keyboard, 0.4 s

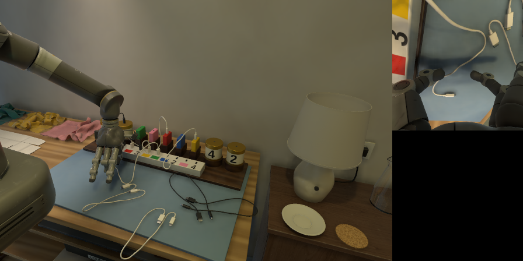R -313 583 812, -1 99 -14, -5 -14 -99, 55, tips 0 -40 163, 30 126 156, 0 38 165, -30 124 157. Base. Camera 627, 2 45 89, 100 -4 0

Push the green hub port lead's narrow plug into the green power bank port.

> r4
